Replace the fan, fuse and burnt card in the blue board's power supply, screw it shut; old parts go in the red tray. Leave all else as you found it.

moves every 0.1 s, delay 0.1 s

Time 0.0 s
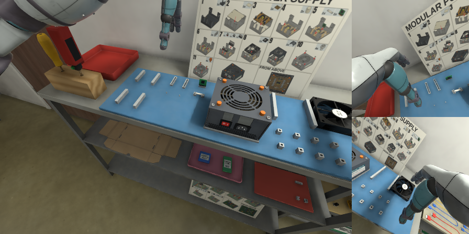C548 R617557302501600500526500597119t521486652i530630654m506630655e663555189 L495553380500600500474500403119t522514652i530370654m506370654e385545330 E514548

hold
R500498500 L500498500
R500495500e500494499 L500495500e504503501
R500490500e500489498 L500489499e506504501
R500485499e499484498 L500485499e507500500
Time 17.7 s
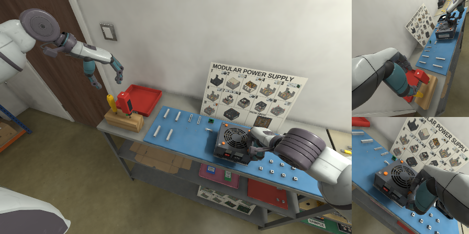C548 R578648329501600500516500599002t524541633i527573635m508554593e653603218 L430600382500600500414500449058t522482653i530403654m506403654e337564284 E514548

Ri501495500
Ri501495500
Ri500498500
Rt500505499i500498498m500500499
Ri500498498m500500498
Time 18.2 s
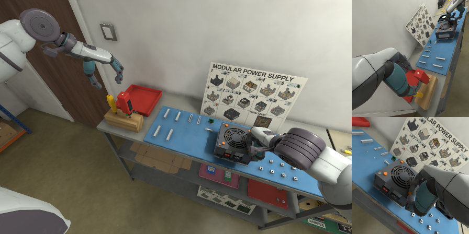C548 R578648329501600500516500599003t524538633i527569636m508554593e653603218 L430600382500600500414500449058t522482653i530403654m506403654e337564284 E514548

Rt500505499i500497498m500500497
Rm500500497
Rt500502500
Rm500500498
Ri500497499
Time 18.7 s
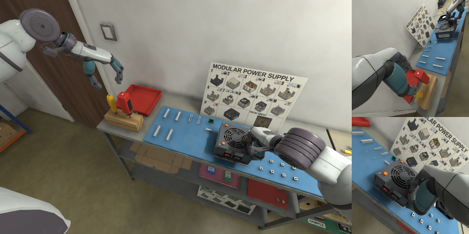C548 R578648329501600500516500599000t524543632i527569635m508554588e653603218 L430600382500600500414500449058t522482653i530403654m506403654e337564284 E514548

Rt501503499i501496499
R500498499i501495499m500500499
R500496499t501504499i501494498m500500498
R500495499t500505498i501493497
R500495500t500506498i501492496m500500498
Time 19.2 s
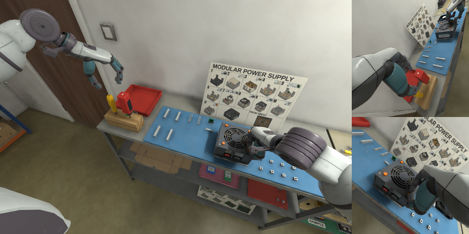C548 R578647328501600499516500599000t524545632i528567635m509554586e653602218 L430600382500600500414500449058t522482653i530403654m506403654e337564284 E514548

R500498500t500506498
R499503499i501494497
Rt500499500i500498498m500500501
Rt500494502i499506500m500499504
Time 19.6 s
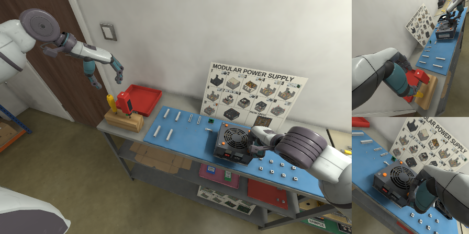C548 R578647329501600500517500599000t524549631i528566635m509554585e653603218 L430600382500600500414500449058t522482653i530403654m506403654e337564284 E514548

Rt500490503i499511501m500500507
R500501499i499511501m500500506
Rt500492502m500500503 L500500500
Rt500497500i500502500m500501501
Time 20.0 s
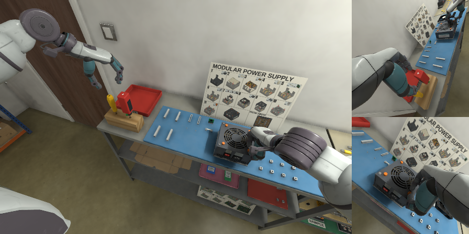C548 R578647328501600500516500599005t524540634i527577635m509554592e653603218 L430600382500600500414500449058t522482653i530403654m506403654e337564285 E514548

hold
Rt500501500
hold
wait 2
R498493501t500498500i499501500
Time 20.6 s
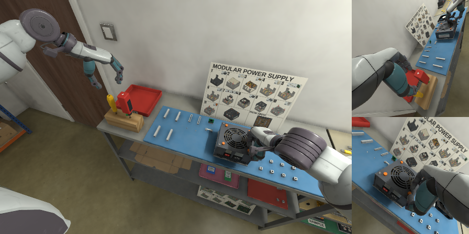C548 R578647329501600500516500599007t524539634i527578635m509555593e653603218 L430600382500600500414500449058t522482653i530403654m506403654e337564284 E514548

R493486503
R479488507
R465495512500501500500
R455500515
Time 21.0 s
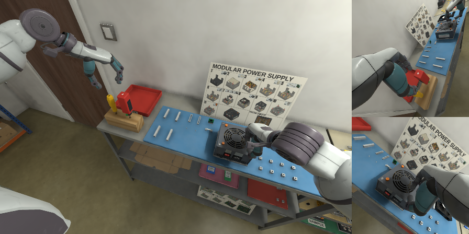C548 R573643331500600500516500599009t524537634i526579636m509555593e651604222 L430600382500600500414500449058t522482653i530403654m506403654e337564285 E514548

R454500516500500500500e471528543
R462501513
R472504509
R484509504
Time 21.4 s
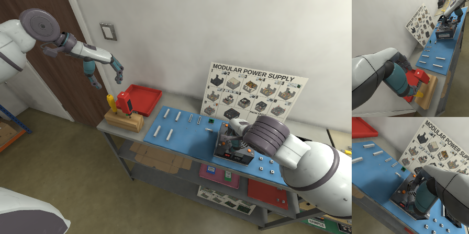C548 R555644336500600500517500599009t524537634i526579636m509555593e638617240 L430600381500600500414500449058t522482653i530403654m506403654e337564284 E514548

R494512501
R500509500
R500505500
R500501500
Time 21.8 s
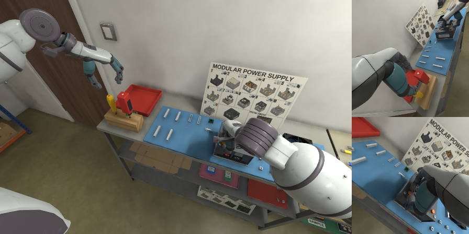C548 R553647337500600500517500599009t524537634i526579636m509555593e636619240 L430599382500600500414500449058t522482653i530403654m506403654e337564284 E514548

Rt500503500i500498500
Rt500506500i501495500
Ri501495500
Ri501495500
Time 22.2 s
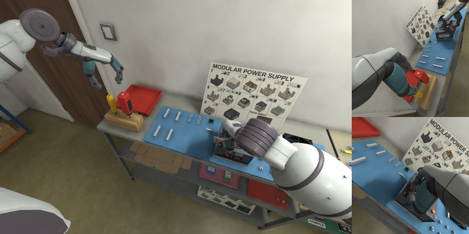C548 R553647337500600500517500599003t524542634i527575636m509555593e637620240 L430600382500600500414500449058t522482653i530403654m506403654e337564284 E514548

Rt500502500i500495500
Rt500503500i500495500
Rt500503500i501495500
Rt500504500i500500499
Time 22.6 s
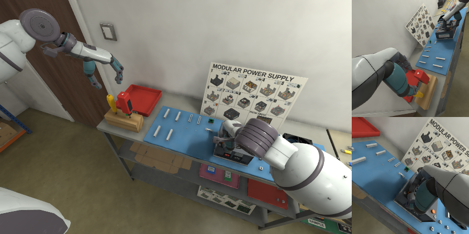C548 R553647337500600500517500599000t524545634i527570636m509555593e637620240 L430600382500600500414500449058t522482653i530403654m506403654e337564284 E514548

Rt500505499i500500499
Rt501503498i501495498m500500499
Rt501503497i501494498m500500497
R500499500t501503497i501493497m500499496
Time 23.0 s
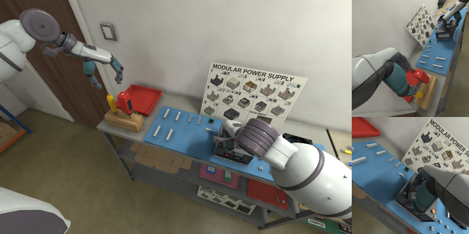C548 R553647337500600500517500599000t524545634i527570636m509555591e637620240 L430600382500600500414500449058t522482653i530403654m506403654e337564284 E514548

R500497500t501505497m500500496
R500495500i501493497m500500496
R500494499t501507497
R500497499t501508496i502492496m500500498
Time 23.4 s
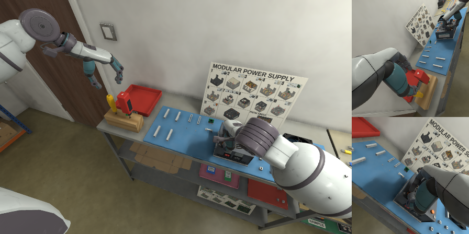C548 R553646337500600500517500599000t525548632i528566634m509555586e637619241 L430599382500600500414500449058t522482653i530403654m506403654e337564284 E514548

R500503499
Rt500500499i500500499m500500501
R500502501t500494501i499507501m500500505
Rt499490502i498512501m500500507
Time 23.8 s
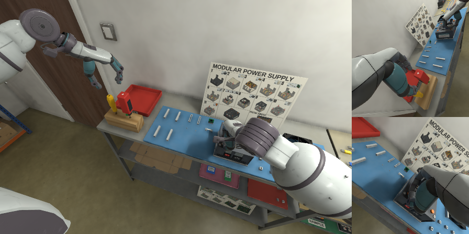C548 R553647337500600500517500599000t525548632i528567634m509554587e637619240 L430600382500600500414500449058t522482653i530403654m506403654e337564284 E514548

Ri498511502
Rt499494501i498508501
Rt500498500i499502500
hold
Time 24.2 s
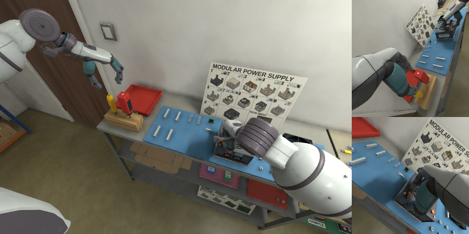C548 R553647337500600500517500599007t524539633i526578635m509555593e637619240 L430600382500600500414500449058t522482653i530403654m506403654e337564284 E514548

Ri500499500
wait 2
R501493502t500498500i500501500
R502487507
R507489522t500499500
R512496536i500501500e498493518
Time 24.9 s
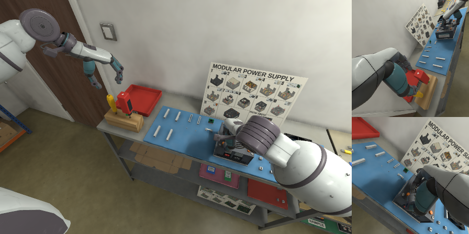C548 R554644339500600500517500599009t524537633i526578635m509555593e636618243 L430599382500600500414500449058t522482653i530403654m506403654e337564285 E514548

R515500545e497493521
R515501545e495494520
R512502537
R509503527
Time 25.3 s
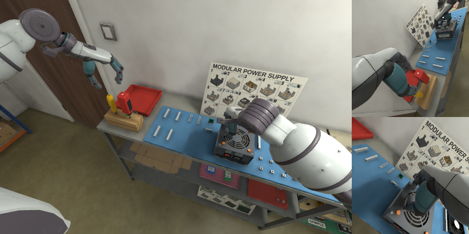C548 R560644356500600499517501599009t524537633i526579635m509555593e635616251 L430600381500600500414500449058t522482653i530403654m506403654e337564284 E514548

R504509514
R502512506
R500509501
hold
